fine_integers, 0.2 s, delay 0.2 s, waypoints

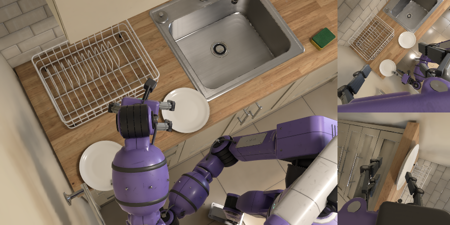R 559 27 914, 78 -37 -50, 45 -21 87, 75. L 525 -118 1435, 7 -43 -90, -99 -14 -1, 128. Camera 411 237 2473, 4 -33 -94, -96 -27 6
55887,2684,91447,18301,11554,6732,7492,52472,-11756,143518,21252,-18453,4926,12800

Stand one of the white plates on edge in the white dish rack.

57539,1578,92700,17190,10836,7346,7492,52477,-11824,143575,21265,-18413,4943,12800
